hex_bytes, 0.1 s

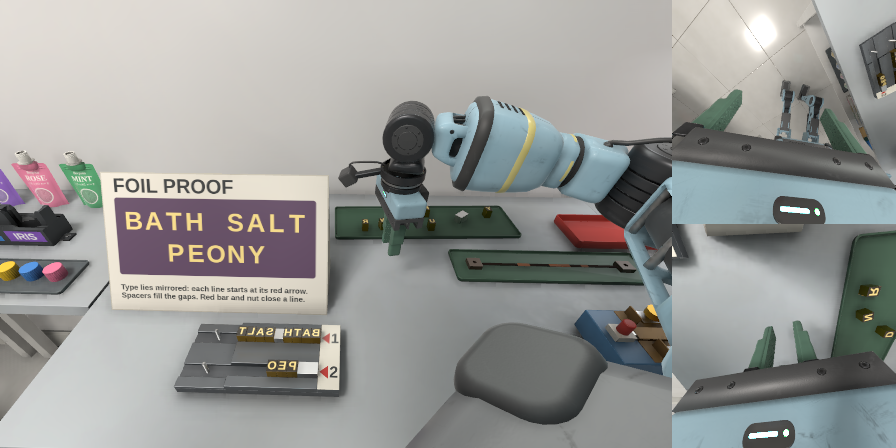R 101 374 426, -2 100 -1, -16 1 99, 26. L -317 147 -35, 0 100 -1, 76 0 65, 110. Base. Head -40 38. Camera 1253, 0 61 79, 100 0 0

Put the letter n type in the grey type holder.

7AD9558307FD8037C4C41800800800800800800000800800800800800
